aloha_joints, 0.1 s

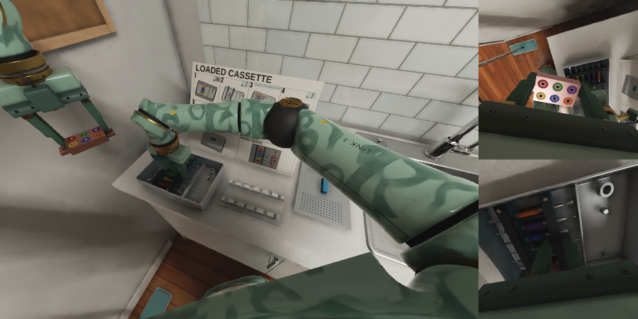R joints 89 -9 -92 63 -128 103 76, 474 103 41, 0 1 -100, -57 -82 0, 23. L joints 102 47 -76 95 149 -140 -50, 493 268 228, -1 1 -100, 47 -88 -2, 71. Torso joints 345. Base. Head -13 50. Camera 139 -17 466, 63 -14 -77, -22 -97 0
[1.787, 0.824, -1.324, 1.652, 2.606, -2.441, -0.866, 0.65, 1.555, -0.158, -1.610, 1.107, -2.238, 1.800, 1.319, 0.21, 0.345, 0.000, 0.000, 0.000, -0.225, 0.874]

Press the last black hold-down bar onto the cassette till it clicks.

[1.769, 0.805, -1.333, 1.694, 2.570, -2.393, -0.808, 0.54, 1.593, -0.140, -1.595, 1.148, -2.226, 1.836, 1.347, 0.21, 0.345, 0.000, 0.000, 0.000, -0.223, 0.874]
